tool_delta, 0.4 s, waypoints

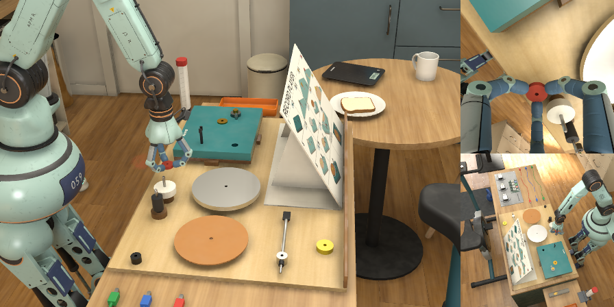R -203 810 1251, 0 100 0, 40 0 -92, 27, tips 0 -22 132, 18 10 132, -18 10 132. Base. Camera 869, -2 53 85, 100 5 0

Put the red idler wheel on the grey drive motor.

R609435434499500469485t500502499i495498498m505498498
